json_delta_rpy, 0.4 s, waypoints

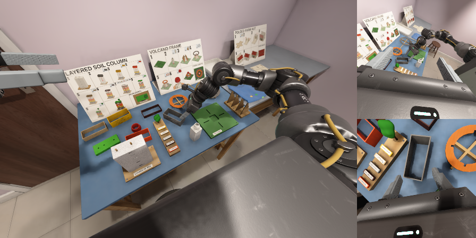R 518 -243 83, 25 46 -85, 83 -55 -5, 74. L 425 100 475, 26 -92 -30, -95 -30 11, 110. Base. Head -25 52. Camera 118 -31 595, 56 -26 -79, -42 -91 0

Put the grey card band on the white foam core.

{"right": {"position": {"x": 4.8, "y": 24.3, "z": 4.3}, "rotation": {"roll": -7.1, "pitch": 1.2, "yaw": -22.8}}, "left": {"position": {"x": 0.1, "y": 0.0, "z": -0.1}}}
